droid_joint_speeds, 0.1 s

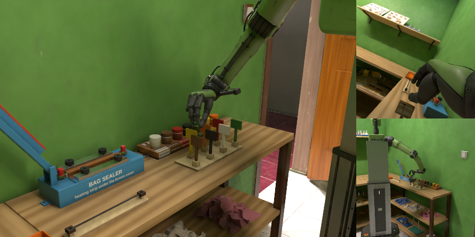R joints -46 54 54 79 47, 171 -467 965, 45 46 -77, 73 32 61, 25, tips 15 27 125, 23 67 125, 7 67 125, -10 40 66. Torso joints 894. Base. Camera 694 482 1320, -41 -86 -30, -90 43 1

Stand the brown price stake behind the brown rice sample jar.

[0.01, -0.15, 0.13, -0.56, -0.06, 0.74, 0.000, 0.000, 0.000, 0.000, 0.000, 0.000, 0.000, 0.000, 0.000, 0.000, 0.000, 0.000, 0.000, 0.000, 0.000, 0.00]
